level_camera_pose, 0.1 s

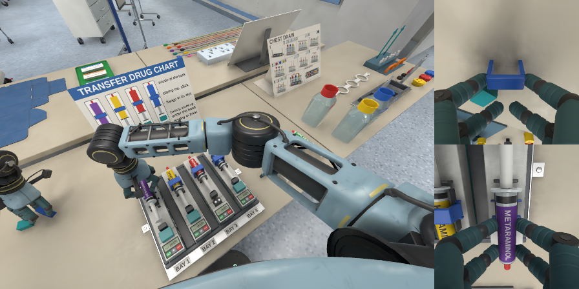R -229 506 221, 0 100 0, -84 0 -55, 15, tips 19 -15 130, 19 16 130, -19 16 131, -19 -15 131. L -582 572 154, -10 95 -30, 94 -1 -33, 37, tips 19 26 131, 19 -28 131, -19 -11 127, -19 11 127. Base. Camera 611, 0 79 61, 100 0 0
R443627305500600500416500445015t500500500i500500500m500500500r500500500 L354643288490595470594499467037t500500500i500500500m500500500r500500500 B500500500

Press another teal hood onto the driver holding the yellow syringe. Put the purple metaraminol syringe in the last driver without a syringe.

R443627305500600500416500445000t500525487i500462474m500461475r500538475 L354643288490595470594499467022t500490498i500516497m500499501r500501501
